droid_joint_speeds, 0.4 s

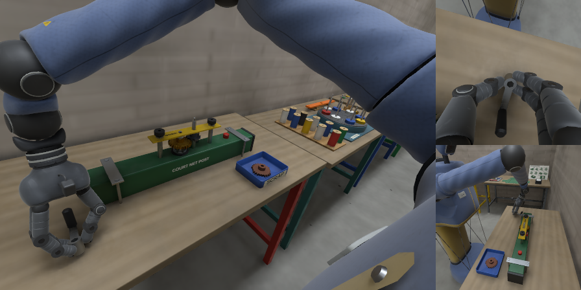R joints 112 -1 -115 104 -55 35 95, 532 203 33, -35 -1 -94, -19 98 6, 13, tips 0 -18 176, 15 17 178, -15 17 177. Torso joints 562. Camera 152 163 472, 65 -56 -51, -60 -79 11

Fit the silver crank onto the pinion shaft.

[0.15, 0.03, 0.08, 0.04, -0.04, 0.11, 0.04, 1.00, 0.000, 0.013, -0.006, 0.000, -0.008, -0.003, 0.000, -0.010, -0.003, -0.001]
